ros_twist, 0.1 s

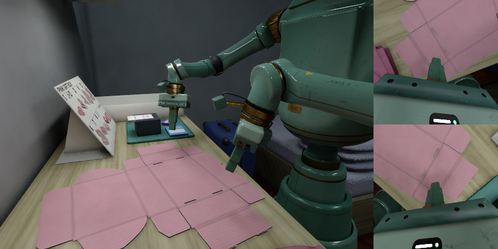R 525 -172 102, 18 29 -94, 84 -55 -1, 0. L 454 170 108, 29 -18 -94, -54 -84 0, 0. Base. Camera 672 586 355, -25 -92 -30, -97 26 -1

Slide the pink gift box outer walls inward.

right_twist: {linear: {x: 0.001, y: -0.004, z: -0.009}, angular: {x: 0.00, y: 0.00, z: 0.00}}
right_gripper: {position: 0.001}
left_twist: {linear: {x: 0.000, y: 0.000, z: -0.012}, angular: {x: 0.00, y: 0.00, z: 0.00}}
left_gripper: {position: 0.000}
cmd_vel: {linear: {x: 0.000, y: 0.000}, angular: {z: 0.00}}
